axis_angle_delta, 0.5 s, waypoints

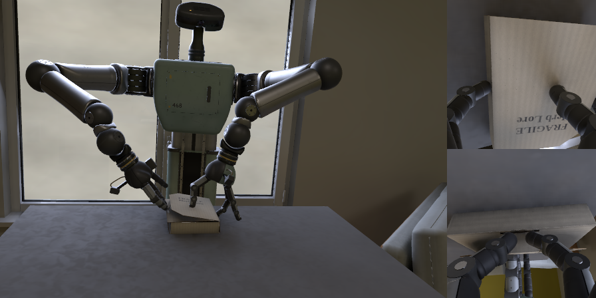R 482 -43 880, -12 62 -77, -98 -19 0, 9, tips 0 -14 145, 23 102 129, 0 12 147, -23 103 129. L 480 86 877, 7 -32 -94, 19 -92 33, 65, tips 0 41 145, 23 -99 132, 0 -41 147, -23 -102 129. Base. Camera 1494 110 1255, -98 1 -19, 0 100 7

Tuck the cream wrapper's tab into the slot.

right position: -0.1 0.5 -0.1; gripper: 0.9; thumb: 0.0 0.0 0.0; index: 0.0 0.0 0.0; middle: 0.0 0.0 0.0; ring: 0.0 0.1 -0.1
left position: 0.0 0.0 -0.2; rotation: 0.97 0.24 0.00 2.1; gripper: 4.1; thumb: 0.0 -0.8 0.0; index: 0.0 0.5 0.4; middle: 0.0 1.0 -0.1; ring: 0.0 1.1 1.0
base: 0.1 0.0 0.0
